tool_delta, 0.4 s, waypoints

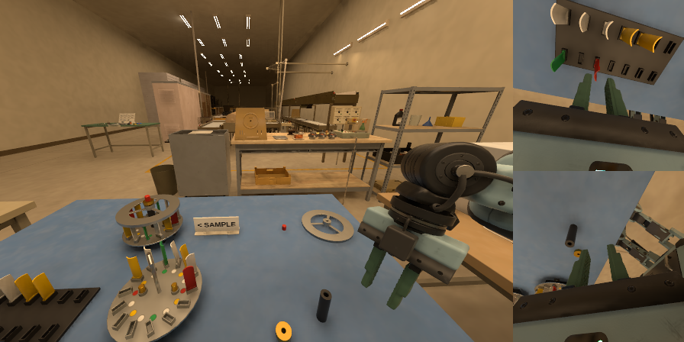R 204 279 195, -24 96 -13, 53 1 -85, 28. L -551 324 199, 1 100 0, 100 -1 7, 22. Base. Camera 434, 0 35 94, 100 0 0

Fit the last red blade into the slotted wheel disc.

R500500500499501501500 L499496506501500503500 B500500500
